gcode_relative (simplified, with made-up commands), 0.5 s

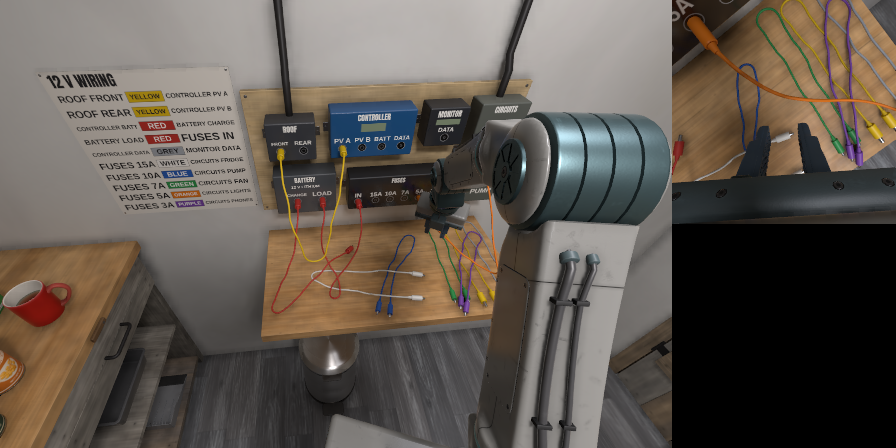R 620 63 1021, 30 -5 -95, -21 -98 -2, 28. Base. Head 15 43. Camera 3 171 1576, 71 18 -68, 25 -97 0

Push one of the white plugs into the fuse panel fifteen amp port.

G91 G1 X-27.7 Y-13.2 Z-39.1 A3.6 B14.3 C-32.9 S28.5
